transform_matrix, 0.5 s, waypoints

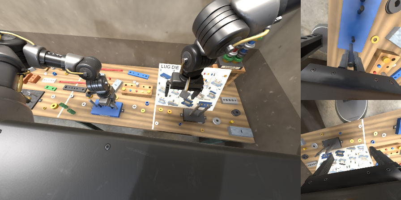R 374 -97 299, 0 0 -100, 0 100 0, 110. L 381 280 109, 0 -3 -100, 100 -1 0, 15. Base. Camera 113 7 701, 48 6 -88, 12 -99 0
right matrix: -1.000 0.001 0.001 0.374 0.001 1.000 0.001 -0.097 -0.001 0.001 -1.000 0.299; gripper: 0.110
left matrix: 0.006 1.000 0.002 0.381 0.999 -0.006 -0.034 0.280 -0.034 0.002 -0.999 0.109; gripper: 0.015
base: 0.000 0.000 0.000

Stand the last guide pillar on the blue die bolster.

right matrix: -1.000 0.001 0.000 0.375 0.001 1.000 0.000 -0.096 0.000 0.000 -1.000 0.298
left matrix: 0.006 1.000 -0.001 0.381 0.999 -0.006 -0.037 0.281 -0.037 0.000 -0.999 0.075; gripper: 0.000
